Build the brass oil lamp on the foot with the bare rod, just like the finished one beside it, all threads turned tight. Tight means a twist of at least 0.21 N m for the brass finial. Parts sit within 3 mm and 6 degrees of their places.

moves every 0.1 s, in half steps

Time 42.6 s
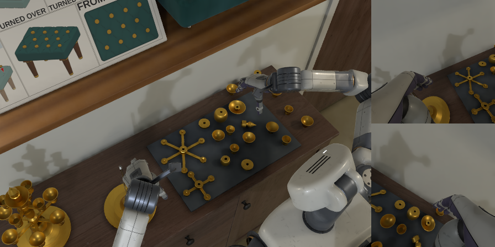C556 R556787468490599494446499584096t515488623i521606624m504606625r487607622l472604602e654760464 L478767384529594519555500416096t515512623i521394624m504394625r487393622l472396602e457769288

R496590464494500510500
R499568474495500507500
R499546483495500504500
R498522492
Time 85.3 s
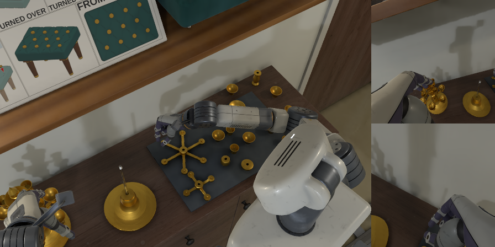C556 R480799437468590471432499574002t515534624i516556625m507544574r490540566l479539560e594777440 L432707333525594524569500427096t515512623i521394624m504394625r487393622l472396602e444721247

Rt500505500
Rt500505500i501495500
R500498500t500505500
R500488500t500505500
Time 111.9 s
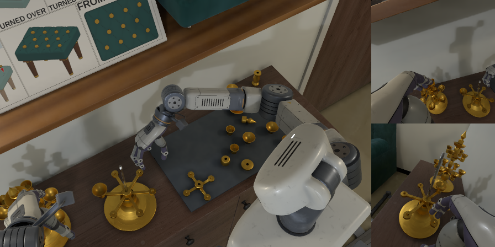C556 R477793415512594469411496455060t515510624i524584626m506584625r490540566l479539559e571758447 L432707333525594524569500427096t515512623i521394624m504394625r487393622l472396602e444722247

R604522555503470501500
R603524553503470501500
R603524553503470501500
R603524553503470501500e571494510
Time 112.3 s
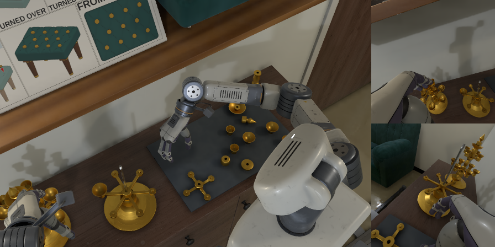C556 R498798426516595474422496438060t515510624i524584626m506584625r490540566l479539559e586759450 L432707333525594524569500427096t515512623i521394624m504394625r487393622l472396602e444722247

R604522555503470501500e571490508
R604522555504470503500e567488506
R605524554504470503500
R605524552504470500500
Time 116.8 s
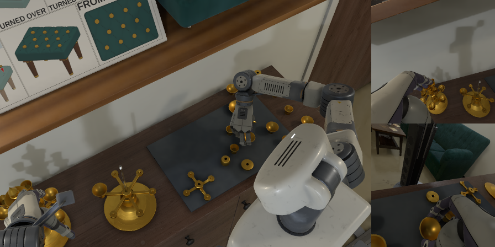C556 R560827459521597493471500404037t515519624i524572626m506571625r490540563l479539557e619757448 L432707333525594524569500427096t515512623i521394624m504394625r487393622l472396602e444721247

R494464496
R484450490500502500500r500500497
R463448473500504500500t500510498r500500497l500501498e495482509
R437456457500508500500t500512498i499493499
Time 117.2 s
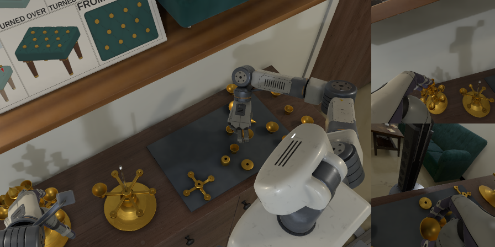C556 R555817456521597493469500405037t515519624i524571625m506570625r490540559l479540553e620754449 L432707333525594524569500427096t515512623i521394624m504394625r487393622l472396602e444721247

R413466442500510500500m500496499r500501498l500501498
R403472436500512500500t501512498
R400472435500512500500r499501498l500501499
R403472436500510500500r499501499l500501499
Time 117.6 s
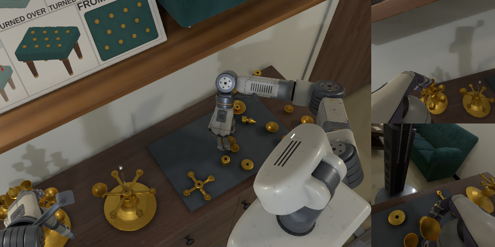C556 R539812445521597492463500407036t514519624i524571626m506570625r490541557l479540552e611757450 L432707333525594524569500427096t515512623i521394624m504394625r487393622l472396602e444721247

R402472434500510500500
R401472432500510500500e430510502
R402472434500512500500i499492498r500502499l500501500e428506501
R402474434500512500500e424506499
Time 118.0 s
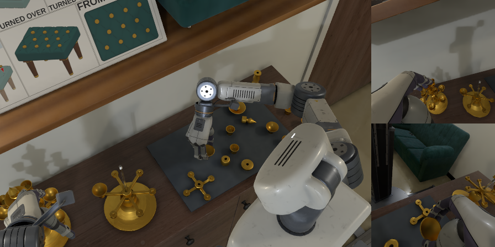C556 R517806430520597490455500411036t514519624i524571626m506570625r490542556l478542551e597759450 L432707333525594524569500427096t515512623i521394624m504394625r487393622l472396602e444721247

R405474435500512500500
R402472434501510502500
R403472436501510502500
R402472434501510502500
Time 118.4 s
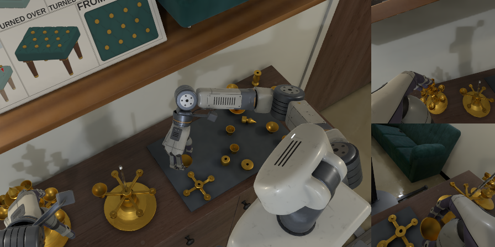C556 R498801417520597489449500414036t514519624i524571625m506570625r490543556l478542551e581760449 L432707333525594524569500427096t515512623i521394624m504394625r487393622l472396602e443721247

R403474436500512500500
R402472434500512500500e411490476
R405474437500510500500e414484472
R408474437501510502500e416484469
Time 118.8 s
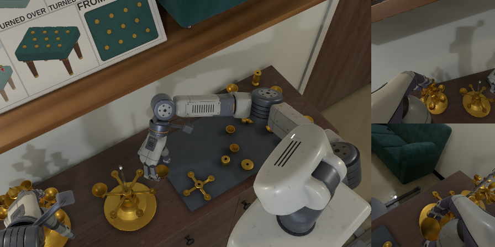C556 R479796405519597487443501418036t514519624i524571625m506570625r490543556l478542551e563759444 L432707333525594524569500427096t515512623i521394624m504394625r487393622l472396602e443722247

R421478447499508503500e430486469
R443484460501506502500
R468490480500504500500
R487494491
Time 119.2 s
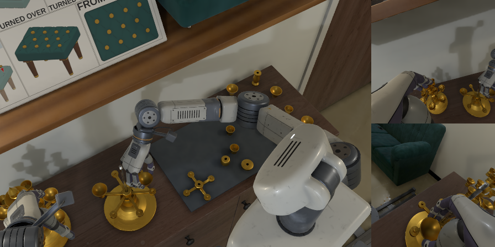C556 R469793398519597487440501420036t514519624i524571625m506570625r490543556l478542551e552756439 L432707333525594524569500427096t515512623i521394624m504394625r487393622l472396602e444721247

hold
hold
hold
R505504497501500502500
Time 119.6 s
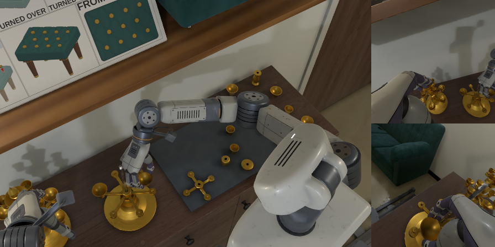C556 R469793397518597486440500420036t514519624i524571625m506570625r490543556l478542551e552756438 L432707333525594524569500427096t515512623i521394624m504394625r487393622l472396602e444721247

R510508493
R520514486502500504500
R524518482502500504500
R524520484502500504500
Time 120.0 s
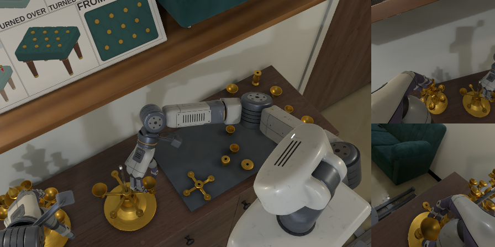C556 R473796395516598488440500420036t514519624i524571625m506570625r490543556l478542551e555759439 L432707333525594524569500427096t515512623i521394624m504394625r487393622l472396602e444721247

R516520488
R508516494501500502500t503512498
R504516498
R500512500
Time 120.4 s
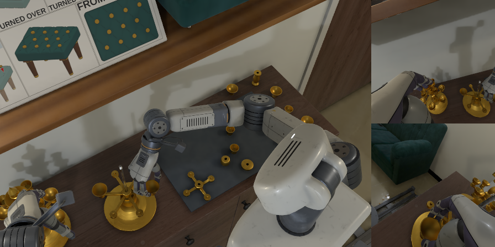C556 R474799394515598488440500420036t515519624i524571625m506570625r490543556l478542551e557761440 L432707333525594524569500427096t515512623i521394624m504394625r487393622l472396602e444721247

R500510500
hold
Rt500511498
hold
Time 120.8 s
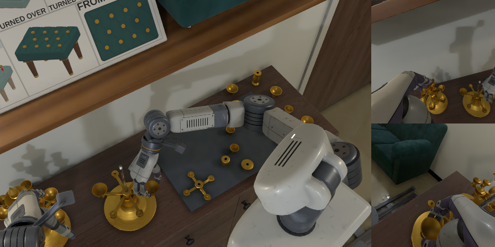C556 R474800394515598488440500420035t516520624i524570625m506570625r490543556l478542551e557762439 L432707333525594524569500427096t515512623i521394624m504394625r487393622l472396602e444721247

hold
Rt500505499i500497499m500498499
Rt501500500i500501500m500499500
Rt501498500i500502500m500502500
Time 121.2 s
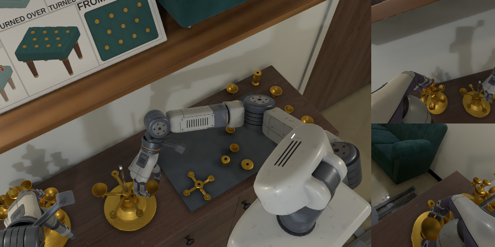C556 R474800394515598488440500420037t515519624i524571625m506570625r490543556l478542551e557762439 L432707333525594524569500427096t515512623i521394624m504394625r487393622l472396602e444721247

Rt501496500i500504500m500504500
Rt500490500i500512500m500513500r500499502l500499501
Rt499489500i500512500m500513500r500500504l501498505
Rt499494500m500509500r500499505l500499503
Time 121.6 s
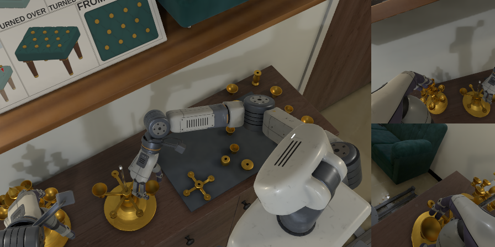C556 R474800394515598488440500420058t515509624i524583625m506582625r490543559l478540554e557762439 L432707333525594524569500427096t515512623i521394624m504394625r487393622l472396602e444721247

Ri500503500r500499503l501498505
Rt500501500r500497504l501499504
hold
R500492500r500499503
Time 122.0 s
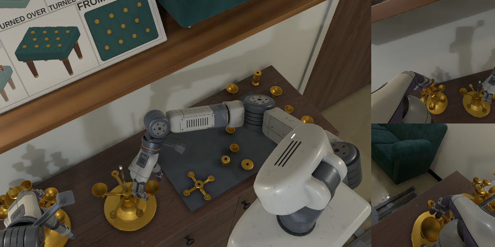C556 R474800394515598488440500420060t515509624i524584625m506584625r490540563l479539558e557762439 L432707333525594524569500427096t515512623i521394624m504394625r487393622l472396602e444721247

R500478500r500500502l500500502
R511464508501498502500r500500502l500500501
R534460524502492504500r500500502
R562464541503486505500
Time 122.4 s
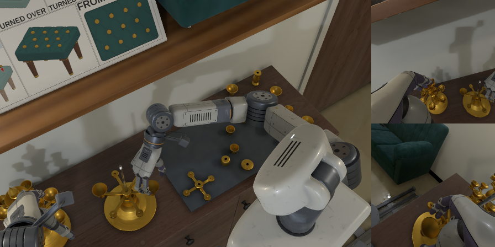C556 R478794397514598489442499418059t515509624i524584625m506584625r490540566l479539559e559759442 L432707333525594524569500427096t515512623i521394624m504394625r487393622l472396602e444721247

R585472557502482508500
R599484568500478509500e594492539
R602494571501478511500
R601504567503478510500
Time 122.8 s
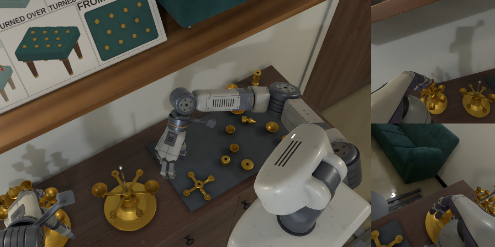C556 R496791410508599492454497411059t515509624i524584625m506584625r490540566l479539559e577758449 L432707333525594524569500427096t515512623i521394624m504394625r487393622l472396602e444722247

R601512567503478510500
R599518568502476508500
R600522570502476508500
R599524568502478508500e594486502
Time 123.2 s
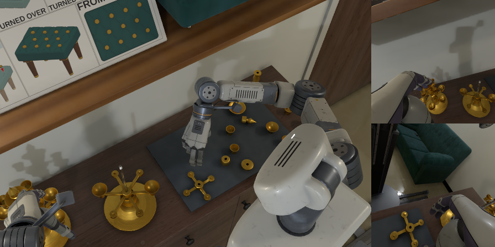C556 R516794423502600495469496405059t515509624i524584625m506584625r490540566l479539559e596758451 L432707333525594524569500427096t515512623i521394624m504394625r487393622l472396602e443722247

R599526568503478510500e595482499
R600526570503478510500e590480495
R599526568503478510500e584480491
R599524568502478508500
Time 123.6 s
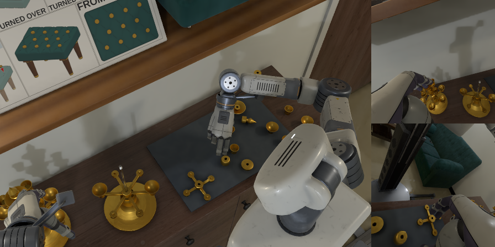C556 R535799436496600496483496401059t515509624i524584625m506584625r490540566l479539559e615754450 L432707333525594524569500427096t515512623i521394624m504394625r487393622l472396602e444721247

R600526570503478510500
R599526568503478510500
R599524568503476510500
R599524568503476510500
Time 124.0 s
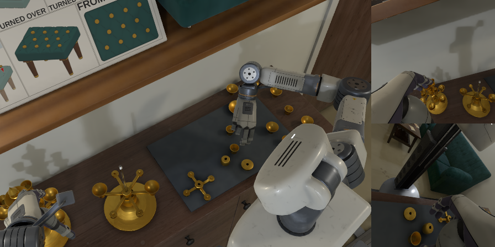C556 R555804450489599497499496400059t515509624i524584625m506584625r490540566l479539559e628749447 L432707333525594524569500427096t515512623i521394624m504394625r487393622l472396602e444722247

R600526570503478510500
R600526570503478510500
R597526569503478510500
R594528566503478510500
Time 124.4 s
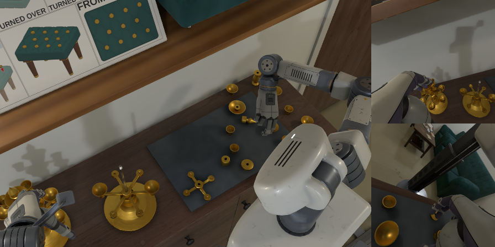C556 R574809464482598496514498401059t515509624i524584625m506584625r490540566l479539559e637745444 L432707333525594524569500427096t515512623i521394624m504394625r487393622l472396602e444722247

R584532560503480507500e515486495
R560538542503486505500
R531540523
R510536506
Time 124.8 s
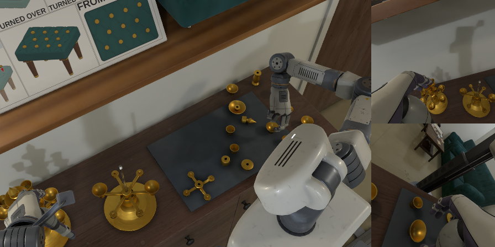C556 R584817471479598495522500402059t515509624i524584625m506584625r490540566l479539559e639744443 L432707333525594524569500427096t515512623i521394624m504394625r487393622l472396602e443722247

hold
hold
R499500498
hold
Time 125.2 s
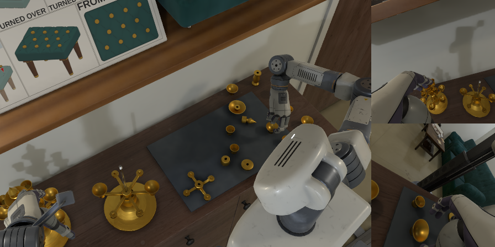C556 R584818471480598496522500402059t515509624i524584625m506584625r490540566l479539559e638745443 L432707333525594524569500427096t515512623i521394624m504394625r487393622l472396602e443722247

R500502500500498500500
R500510500
R498520501
R498528501
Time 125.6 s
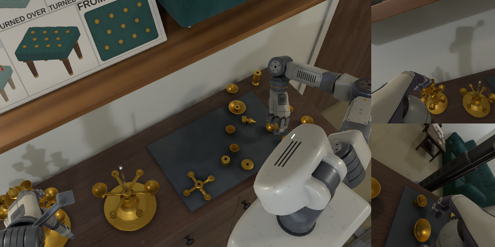C556 R584820471480598495523500403059t515509624i524584625m506584625r490540566l479539559e638746443 L432707333525594524569500427096t515512623i521394624m504394625r487393622l472396602e443722247

R498532501
R500530500
R500526500
R501516502
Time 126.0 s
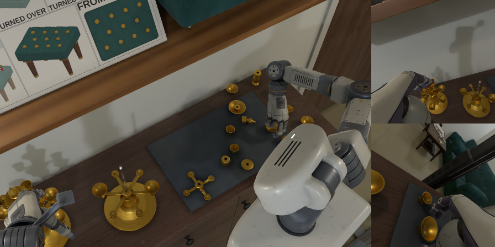C556 R584826471480598495523500403059t515509624i524584625m506584625r490540566l479539559e636749443 L432707333525594524569500427096t515512623i521394624m504394625r487393622l472396602e443722247

R500510500
hold
R502502499
hold
Rt500506500i500495500m500495500
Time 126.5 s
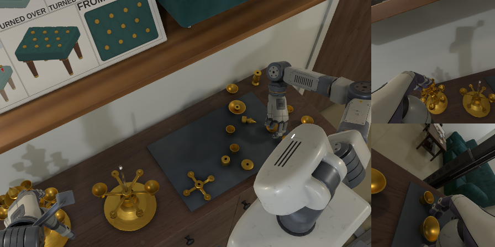C556 R584827471480598495523500403059t515510624i524584625m506584625r490540566l479539559e636749443 L432707333525594524569500427096t515512623i521394624m504394625r487393622l472396602e443722247

hold
Ri500495500
Rt500504500i500495500m500495500
Rt500504500i500495500m500495500
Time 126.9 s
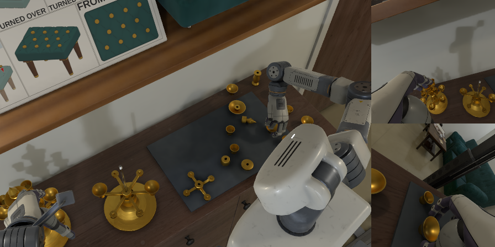C556 R584827471480598495523500403046t515516624i524577625m506577625r490540566l479539559e636749443 L432707333525594524569500427096t515512623i521394624m504394625r487393622l472396602e443722247

Ri500495500
Rt500504500i500495500m501495500
Rt500504500i500495500m501495500
Rt499500500i500495500m500499500
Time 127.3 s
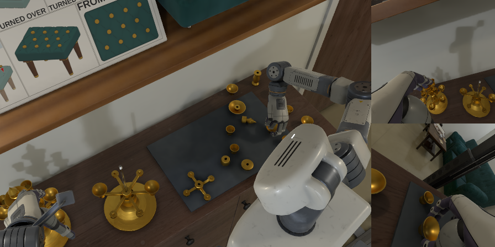C556 R584827471480598495523500403039t515519624i524572625m507573625r490540566l479539559e636749443 L432707333525594524569500427096t515512623i521394624m504394625r487393622l472396602e443722247

Rt500501500i499500500
Rt500506499i499499499m500498499r500501499l500500499
Rt501511498i499497499m500495499r500500497l500500497
R500494500t501509499i500497499m500496499l501500497
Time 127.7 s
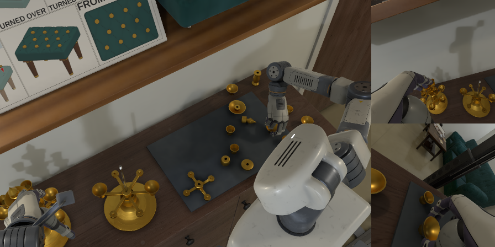C556 R584827471480598495523500403037t515520624i524571625m506573625r490540564l478539558e636749443 L432707333525594524569500427096t515512623i521394624m504394625r487393622l472396602e443722247

R500482500i500496500m500495499r500500497
R494466496r500500497l501501498
R486452489500502500500r500500497l501501498
R467448472500508500500t500509499i499496499r500500497l500500498
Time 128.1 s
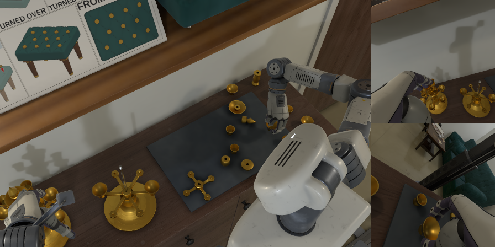C556 R582820470480598496522500402037t516520624i524571626m506572625r490540561l479540555e637747443 L432707333525594524569500427096t515512623i521394624m504394625r487393622l472396602e443722247

R445456449500516500500t500510499i499495499m500495499r500500497l500500498
R425468432500520500500t500511498m500494498l500500498
R416474422500522500500r500501497l500501498
R412476422500524500500l500501498e495500503
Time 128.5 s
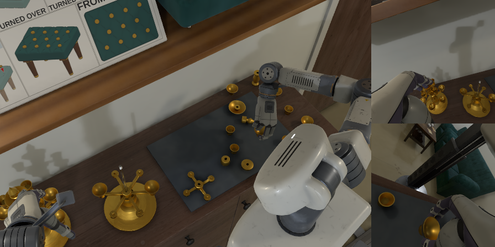C556 R568814457480598499508501400036t515520624i524571625m507572625r490540558l479540552e639746443 L432707333525594524569500427096t515512623i521394624m504394625r487393622l472396602e443722247

R414478421498524501500e489502505
R412476422499524503500
R411476421499524503500r499501499l500501499
R412476422500524500500
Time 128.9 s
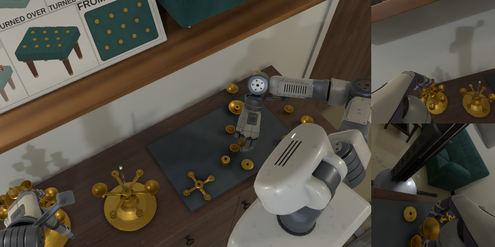C556 R551809441479598502492500400036t515520624i524571625m507572625r490541556l478542551e636747444 L432707333525594524569500427096t515512623i521394624m504394625r487393622l472396602e444721246

R414476421500522500500
R412476422500524500500r500502499
R414476421499524503500
R414476421499524503500e440528513
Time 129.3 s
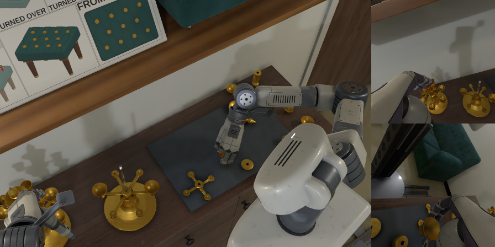C556 R534805426480598505476500403036t515520624i524570625m507572625r490543556l478542551e627753446 L432707333525594523569500427096t515512623i521394624m504394625r487393622l472396602e444721246

R414476421500524500500e434528514
R412476422500524500500e422530513
R412476422500524500500e418532508
R411476421499524503500e410532505
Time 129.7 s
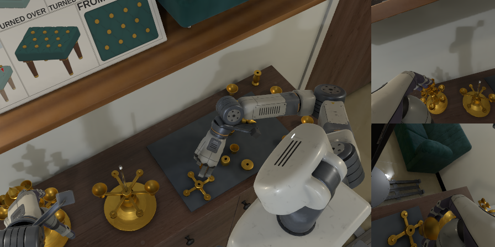C556 R516800411481598509461501408036t515521624i524570625m507572625r490543555l478542551e613759448 L432707333525594524569500427096t515512623i521394624m504394625r487393622l472396602e444721247

R414476421500524500500
R415476423500524500500
R414476421500522500500
R412476422499524503500
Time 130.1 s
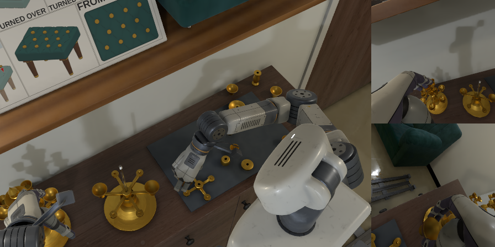C556 R499796396483598511447501415036t515520624i524570625m507572625r490543555l478542551e592765448 L432707333525594524569500427096t515512623i521394624m504394625r487393622l472396602e443722247

R412478427501524502500
R409480435501524502500
R404484442500524500500
R400490453500524500500
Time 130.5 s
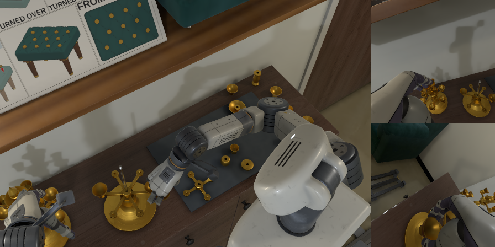C556 R481792384485598514434501425036t515520624i524570625m507572625r490543555l478542551e570767442 L432707333525594523569500427096t515512623i521394624m504394625r487393622l472396602e443722247

R396494463501524502500
R392498474501522502500
R388502483499522503500
R385504491499522503500
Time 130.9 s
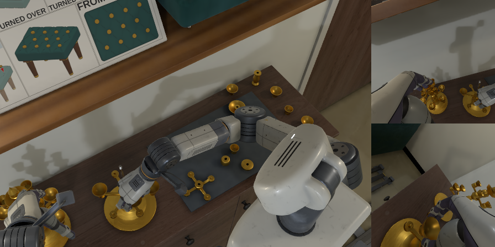C556 R460792378487598516423500436036t515520624i524570625m507572625r490543555l478542551e551766432 L432707333525594523569500427096t515512623i521394624m504394625r487393622l472396602e443722247

R387506496501522502500
R403506497500520500500
R433504499500514500500e457478470
R462502500501508502500e477480489
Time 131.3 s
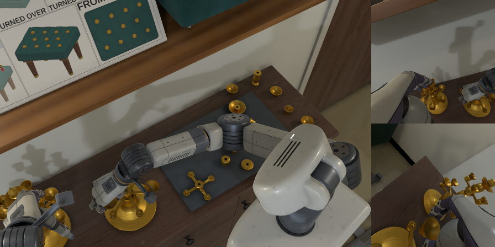C556 R443793378490598517416501445036t515520624i524570625m507572625r490543555l478542551e538763423 L432707333525594524569500427096t515512623i521394624m504394625r487393622l472396602e443722247

Re491486500
R497500504
hold
hold
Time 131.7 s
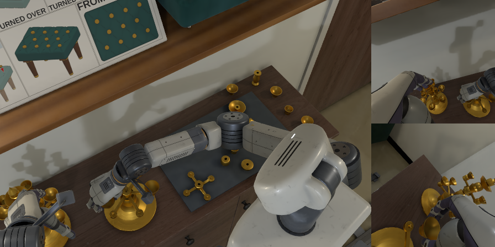C556 R442793378489598518416500446036t515520624i524570625m507572625r490543555l478542551e537761423 L432707333525594524569500427096t515512623i521394624m504394625r487393622l472396602e443722247

R503504496498500501500e502498504
R506508490e503494507
R513514485497500499500e505492511
R515520480495500498500e505500506
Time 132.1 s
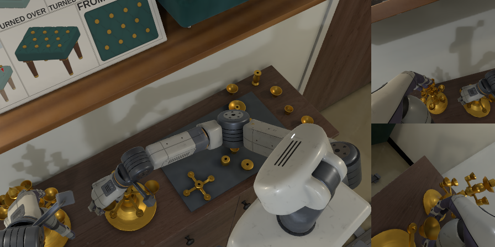C556 R443795376489598516416500446036t515520624i524570625m507572625r490543555l478542551e537760424 L432707333525594524569500427096t515512623i521394624m504394625r487393622l472396602e444721247

R512520483
R508518489
R505514496
R504514498
